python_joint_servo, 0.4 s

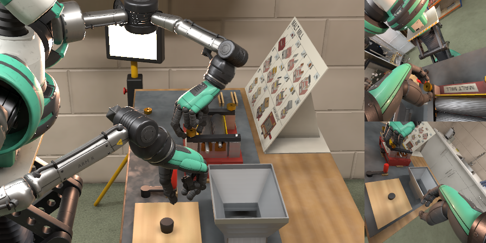R joints -24 82 41 132 88 -63 3, 415 -270 203, 0 0 -100, 82 57 0, 18, tips 15 31 124, 23 63 125, 6 64 125, -10 40 66, -21 39 60. L joints 100 29 -95 80 127 -96 -106, 452 70 150, 1 -1 -100, 92 38 0, 31, tips 15 -24 124, 24 -69 125, 7 -69 125, -10 -40 62, -21 -39 57. Torso joints 214. Base. Camera 385 -1152 858, 3 87 -49, 100 -4 0
right.servo_j([-0.418, 1.429, 0.719, 2.306, 1.544, -1.107, 0.052])
right.gripper.move(0.018)
right.move_thumb(0.015, 0.031, 0.124)
right.move_index(0.023, 0.063, 0.125)
right.move_middle(0.006, 0.064, 0.125)
right.move_ring(-0.010, 0.040, 0.066)
right.move_little(-0.021, 0.039, 0.060)
left.servo_j([1.737, 0.502, -1.650, 1.402, 2.209, -1.671, -1.846])
left.gripper.move(0.031)
left.move_thumb(0.015, -0.024, 0.124)
left.move_index(0.024, -0.069, 0.125)
left.move_middle(0.007, -0.069, 0.125)
left.move_ring(-0.010, -0.040, 0.062)
left.move_little(-0.021, -0.039, 0.057)
torso.move(0.214)
base.move(0.000, 0.000, 0.000)

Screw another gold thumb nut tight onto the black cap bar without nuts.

right.servo_j([-0.419, 1.428, 0.719, 2.305, 1.544, -1.107, 0.051])
right.move_little(-0.022, 0.039, 0.060)
left.servo_j([1.785, 0.844, -1.709, 1.792, 2.128, -1.051, -1.002])
left.move_thumb(0.015, -0.023, 0.124)
left.move_middle(0.007, -0.070, 0.125)
left.move_ring(-0.010, -0.039, 0.065)
left.move_little(-0.021, -0.038, 0.059)
